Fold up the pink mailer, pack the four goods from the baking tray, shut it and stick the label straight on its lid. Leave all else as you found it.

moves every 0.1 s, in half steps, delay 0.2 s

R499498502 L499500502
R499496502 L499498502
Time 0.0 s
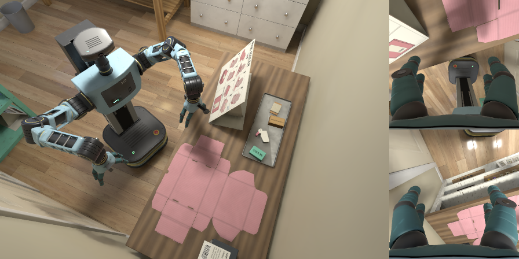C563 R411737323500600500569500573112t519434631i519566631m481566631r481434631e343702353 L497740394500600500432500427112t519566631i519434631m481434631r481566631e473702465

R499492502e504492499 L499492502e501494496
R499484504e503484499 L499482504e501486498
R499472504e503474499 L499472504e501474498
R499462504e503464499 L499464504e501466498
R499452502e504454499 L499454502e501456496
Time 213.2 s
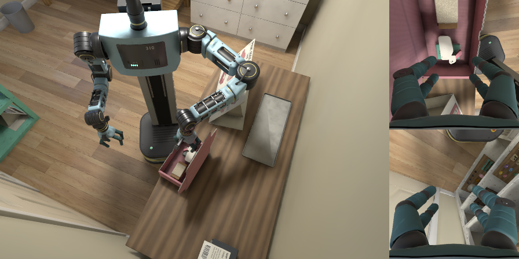C563 R390786378515598489598486511061t518462631i519539631m481538631r481461631e374740460 L490747359500600499414500551059t519538631i519462631m481462631r481538631e551680404

hold
hold
hold
hold
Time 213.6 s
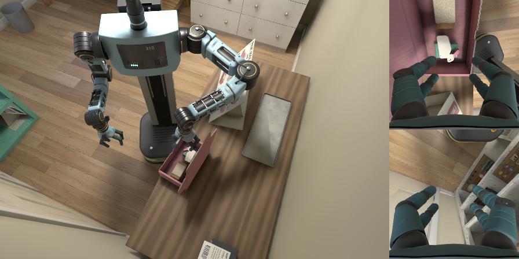C563 R390786378515598489598486511061t518462631i519539631m481538631r481461631e374740460 L489745359500600500414500551059t519538631i519462631m481462631r481538631e551679403

L501500504
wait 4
R499496502 L499496502
R499488502e503488499 L499486502e499488497
R499472502e503474499 L499472502e499474497
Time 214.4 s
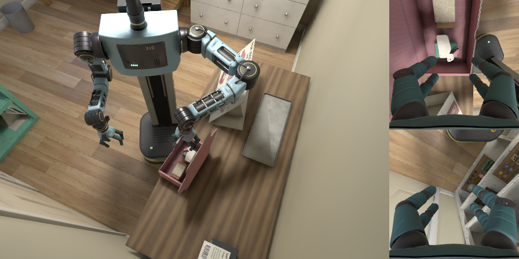C563 R390786378515598489598486511061t518462631i519539631m481538631r481461631e374740460 L489746360500600500414500551059t519538631i519462631m481462631r481538631e551679404

R499456502e503458499 L499456502e499458497
R499442502e501450498 L499442502e498448499
R499436502e499446497 L499434502e498442499
R499436502e499446497 L499436502e498442499
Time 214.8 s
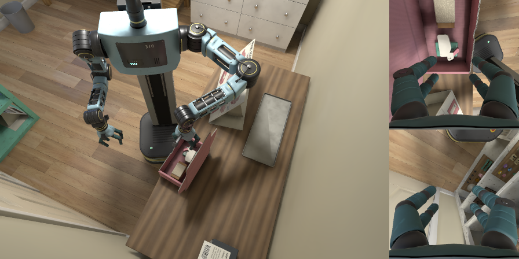C563 R390783378515598489598486511061t518462631i519539631m481538631r481461631e374737460 L489742360500600500414500551059t519538631i519462631m481462631r481538631e551676404

R499440502e499446497 L499440502e498444499
R500444500e501446498 L499444502e499446497
R500444500e501444498 L499444502e498446499
R499444502e501444498 L499444502e499444497
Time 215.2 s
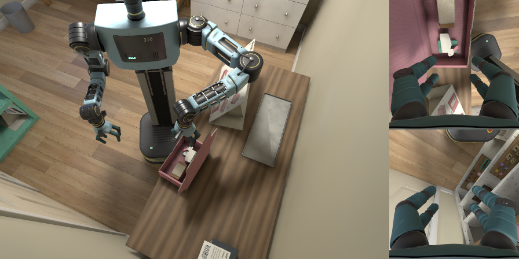C563 R390773378515598489598486511061t518462631i519539631m481538631r481461631e374728460 L489732360500600500414500551059t519538631i519462631m481462631r481538631e551666404

R499444502e500444500 L499444502e499444497
R499444502e500444500 L499442502e499444497
R499444502e501444498 L499442502e498444499
R499444502e501444498 L499442502e498444499
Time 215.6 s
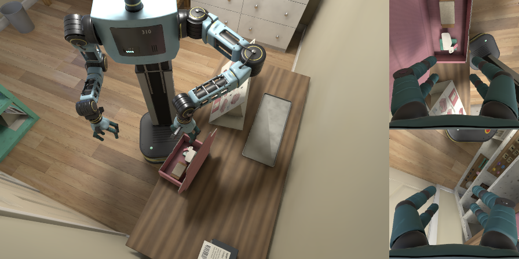C563 R390764378515598489598486511061t518462631i519539631m481538631r481461631e374719460 L489723360500600500414500551059t519538631i519462631m481462631r481538631e551658404

R499444502e501444498 L499444502e499444497
R499448502e500444500 L499446502e499446497
R499456502e500444500 L499454502e499448497
R499468502e500458500 L499468502e499462497
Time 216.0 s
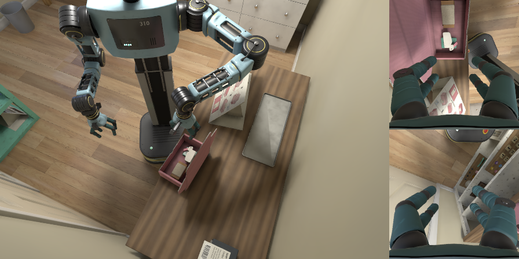C563 R390755378515598489598486511061t518462631i519539631m481538631r481461631e374710460 L489714360500600500414500551059t519538631i519462631m481462631r481538631e551648404

hold
hold
hold
hold
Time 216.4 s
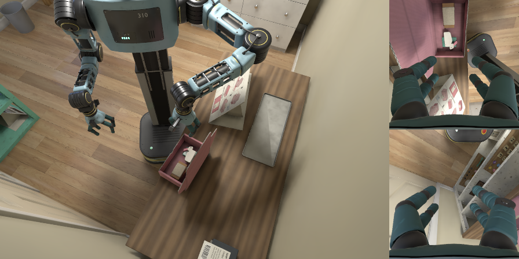C563 R390749378515598489598486511061t518462631i519539631m481538631r481461631e374703460 L489708360500600500414500551059t519538631i519462631m481462631r481538631e551642403

B500499501
B502496508
R499500502 B504490518
B507484530
B509479540
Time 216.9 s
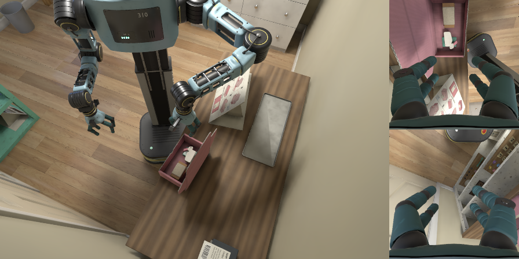C563 R391749378515598489598486511061t518462631i519539631m481538631r481461631e374703459 L490708360500600500414500551059t519538631i519462631m481462631r481538631e551641404

B512474549
B514470557
B516466565
B518462572
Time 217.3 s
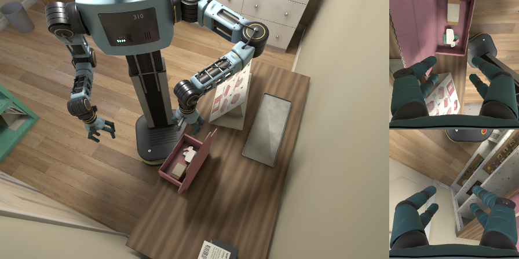C563 R392749368516598491597486522061t518462631i519539631m481538631r481461631e367703447 L493708361500600500409500541059t519538631i519462631m481462631r481538631e549641412

B519459577
B521458581
B521457583
B522457584
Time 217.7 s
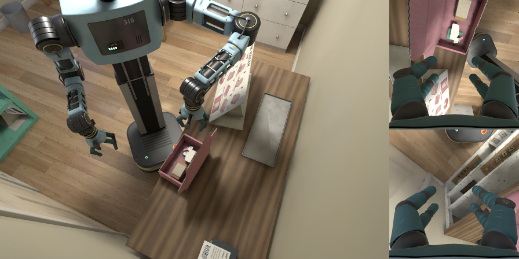C563 R398749351517598494590486541061t518462631i519539631m481538631r481461631e357703424 L498708364500600500402500522059t519538631i519462631m481462631r481538631e543641425

L499500502 B521457583
B521458582
B520459579
B519461574
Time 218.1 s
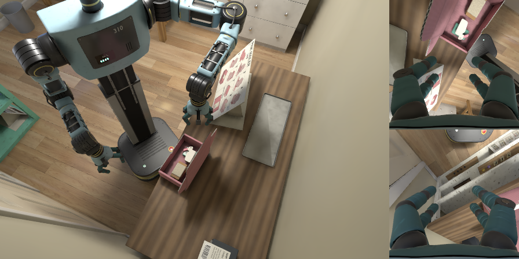C563 R409749333518598499578486561061t518462631i519539631m481538631r481461631e353703393 L503708369500600500400500498059t519538631i519462631m481462631r481538631e532641439

B517464567
B514468560
B512473552
B510478543
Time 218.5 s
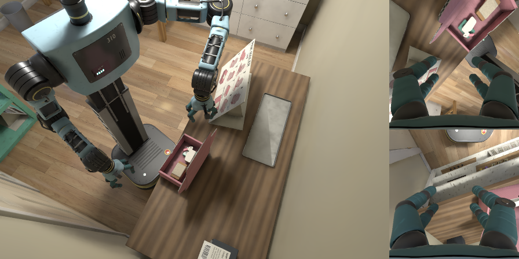C563 R423749319518598503563486576061t518462631i519539631m481538631r481461631e354703366 L506708375500600500403500477059t519538631i519462631m481462631r481538631e520641450

B508483533
B505488523
B503493512
hold
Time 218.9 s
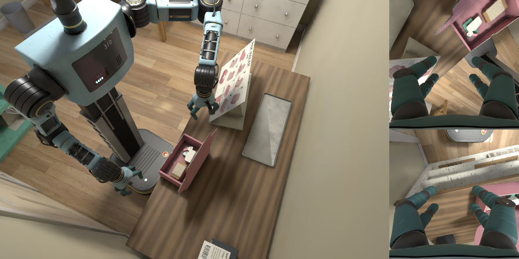C563 R432749312518598505552486584061t518462631i519539631m481538631r481461631e358703351 L508708379500600500407500464059t519538631i519462631m481462631r481538631e512641455

hold
hold
L498500499501504498500
L491502482500522492500e502516482
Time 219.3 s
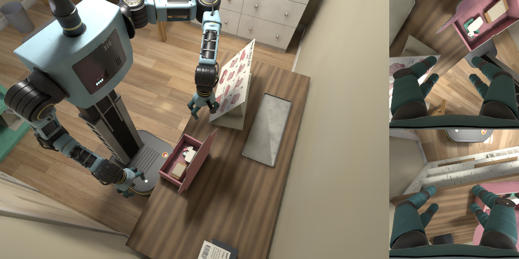C563 R434749311518598506551486585061t518462631i519539631m481538631r481461631e359703348 L508708379500600500407500462059t519538631i519462631m481462631r481538631e510641455

L479502458501552484500e502540461
L466498429500582473500e497576436
L455490402499604464500e486604416
L447476387494608458500e470628409
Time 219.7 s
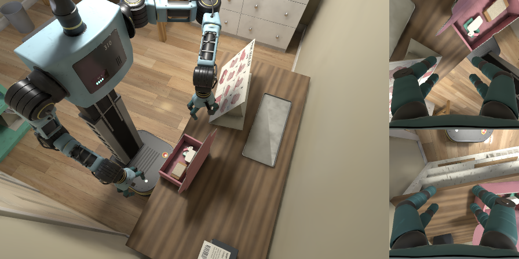C563 R434749312517598505551486585061t518462631i519539631m481538631r481461631e359703348 L507708377503600500404503472059t519538631i519462631m481462631r481538631e511643453

L448462390492598458500e451638409
L456456411490578464500e438634424
L470460441494552473500e435614440
L485472468495530482500e447582461
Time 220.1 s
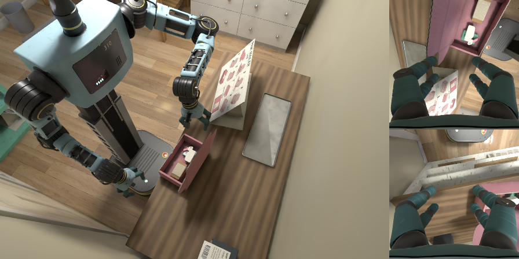C563 R434749312517598505551486585061t518462631i519539631m481538631r481461631e359703348 L500706361521597491407523528059t519538631i519463631m481462631r481538631e507661439

L493484487e465548479
hold
hold
L499498502501502498500
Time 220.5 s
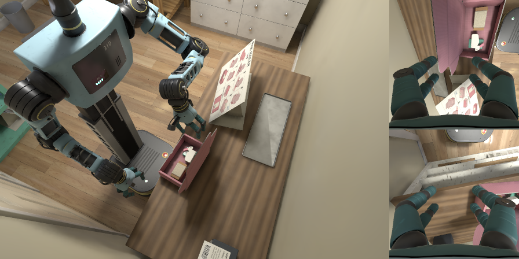C563 R434749312518598506551486585061t518462631i519539631m481538631r481461631e359703348 L497700352529594482419534548059t519538631i519463631m481462631r481538631e498676431

hold
L497498501
hold
R508498502503506499500e505504491
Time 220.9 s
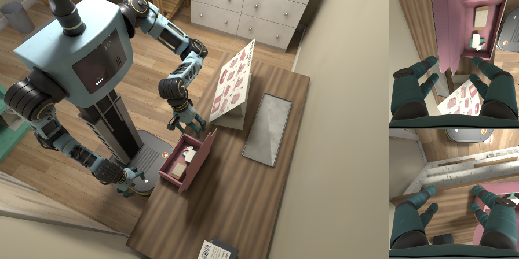C563 R434749312518598506551486585061t518462631i519539631m481538631r481461631e359703348 L497700352530594482420535549059t519538631i519463631m481462631r481538631e498677431

R524496503510514495500e510506476
R544492505521528494500e519508453
R564488503532544491500e528506431
R577478501544558495500e537504409
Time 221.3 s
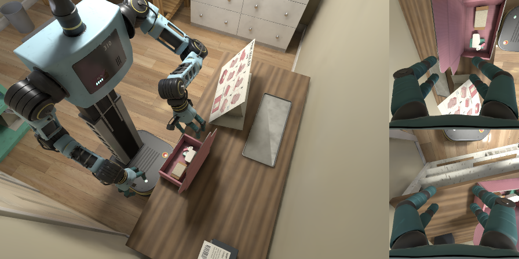C563 R436749312519598507554483582061t518462631i519538631m481538631r481461631e359703347 L497700352530594482420535549059t519538631i519463631m481462631r481538631e498677431

R585468497554572500500e542498392
R585456489562582509500e548488379
R580442477568592517500e550476371
R569430465570596526500e548464372
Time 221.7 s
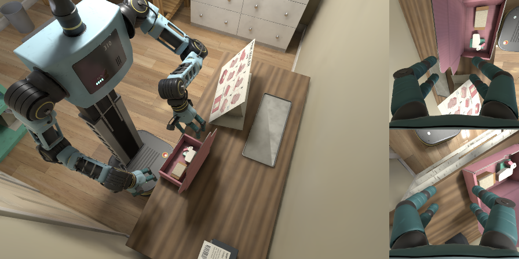C563 R449745312526594523576466555060t518462631i519538631m481538631r481461631e365704334 L497700352530594482420535549059t519538631i519463631m481462631r481538631e498677431

R560420454570596532500e544454378
R548414448566592537500e539448388
R538414445562584538500e532446403
R528420450552572535500e524448422
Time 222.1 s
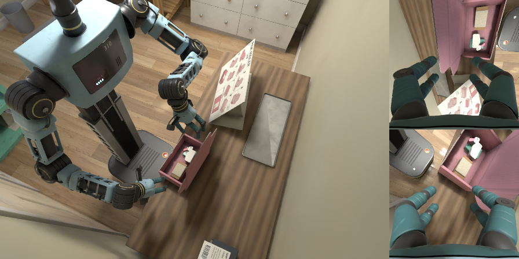C563 R460735307530586542595469496060t518462631i519538631m481538631r481461631e372699314 L497700352530594482420535549059t519538631i519463631m481462631r481538631e498677431

R519432458542558528500e516456440
R513452473528540519500e510470461
R507472485516522509500
hold
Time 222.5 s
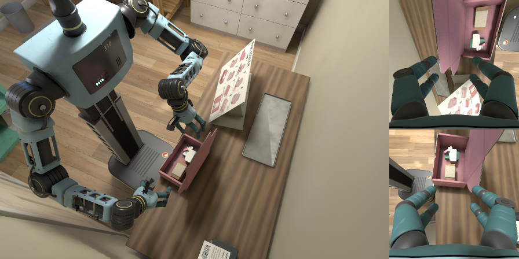C563 R465723299533578553588494454060t518462631i519538631m481538631r481461631e377691300 L497700352530594482420535549059t519538631i519463631m481462631r481538631e498677431

hold
hold
hold
L514502483t500489500i500511500m500511500r500489500e511480491
L529508467499498502500t500488500i500512500m500512500r500488500e514470481
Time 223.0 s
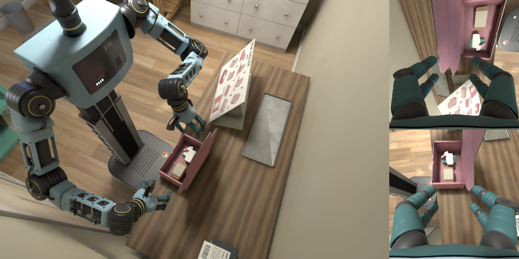C563 R466720298534577555585499448060t518462631i519538631m481538631r481461631e377689298 L497700352530594482420535549059t519538631i519463631m481462631r481538631e498677431

L541522456t500488500i500512500m500512500r500488500
L540536458t500498499i500503499m500503499r500497499
L534548471499500502500t500493498i500511497m500511497r500489497
L527556481t500498500i500503499m500504499r500496499
